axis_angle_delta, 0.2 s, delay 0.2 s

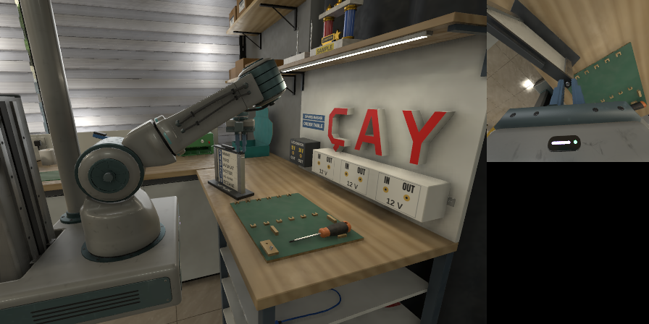R 433 409 1090, 0 -1 -100, 91 -42 0, 14. Base. Camera 193 -513 1285, 25 93 -25, 96 -27 -2

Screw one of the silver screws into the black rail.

position: 0.0 0.0 0.0; rotation: 0.00 0.00 -1.00 23.1; gripper: 0.0
base: 0.0 0.0 0.0
